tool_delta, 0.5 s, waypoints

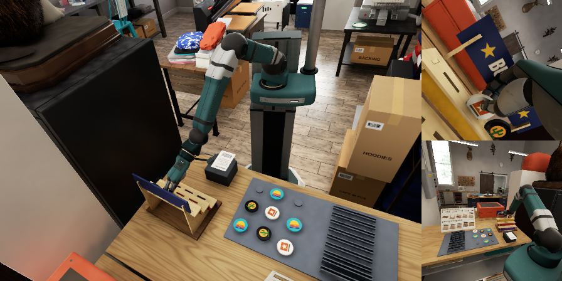R -255 785 575, -45 87 -20, -40 -39 -83, 4, tips 14 39 125, 24 57 125, 6 57 126. Base. Camera 1845, -9 68 73, 99 13 0

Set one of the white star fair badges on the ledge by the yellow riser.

R500500500500500500509t500495500i500505500m500505501 B500500500
